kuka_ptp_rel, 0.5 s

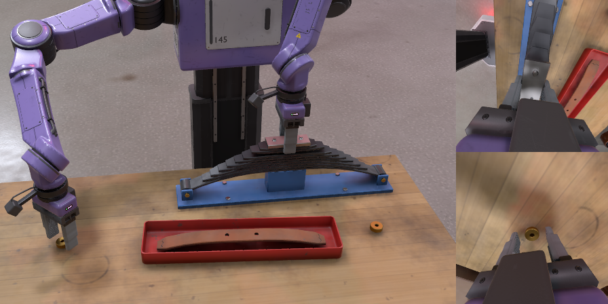R joints 68 73 90 83 -70 -81 -99, 484 -485 28, -1 1 -100, 74 68 0, 54. L joints 147 -7 31 121 -15 -34 146, 372 61 145, -1 0 -100, 100 -6 -1, 40. Torso joints 770. Base. Camera 1517 -308 894, -82 16 -55, 19 98 0

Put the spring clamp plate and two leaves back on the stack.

R: PTP_REL {A1 -0.93, A2 -0.40, A3 0.32, A4 -0.53, A5 -0.43, A6 0.75, A7 -0.36}
L: PTP_REL {A1 -0.52, A2 -0.24, A3 -0.32, A4 -0.26, A5 -0.18, A6 0.41, A7 -0.24}
L: GRIP(29.5)
